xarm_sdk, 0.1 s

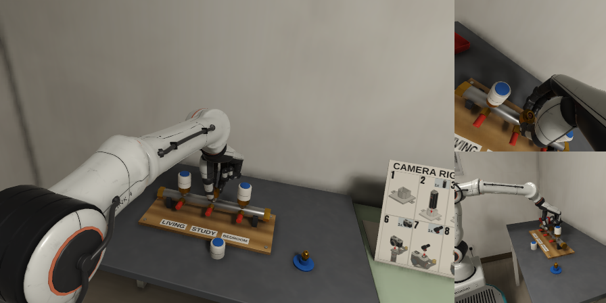R 674 -166 101, 0 -2 -100, 97 -25 0, 26, tips 22 42 176, 34 90 178, 8 89 177, -14 57 87, -30 57 78. Base. Camera -55 -201 595, 90 0 -44, 4 -100 8
arm.set_servo_cartesian([674.3, -165.7, 100.7, 179.9, 1.1, 75.8])
arm.set_gripper_position(164)
arm.move_thumb(22.2, 42.0, 175.9)
arm.move_index(34.0, 90.1, 178.1)
arm.move_middle(7.8, 89.1, 177.0)
arm.move_ring(-14.0, 57.1, 86.8)
arm.move_little(-29.9, 57.1, 77.9)
base.move(0.0, 0.0, 0.0)

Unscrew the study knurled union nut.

arm.set_servo_cartesian([674.4, -166.7, 101.7, 179.6, 0.7, 89.0])
arm.set_gripper_position(70)
arm.move_thumb(24.8, 81.5, 160.8)
arm.move_index(30.3, 67.2, 170.1)
arm.move_middle(7.8, 70.6, 168.9)
arm.move_ring(-14.0, 58.2, 82.8)
arm.move_little(-29.9, 58.1, 74.9)
base.move(-0.1, -0.1, 0.0)
